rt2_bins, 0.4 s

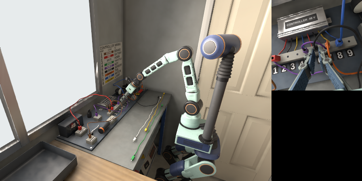R 589 -25 80, 57 0 -82, 0 -100 0, 12. Base. Camera 47 1017 678, 35 -85 -40, -92 -39 3

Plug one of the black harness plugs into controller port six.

0 129 128 121 128 128 128 255 128 128 128
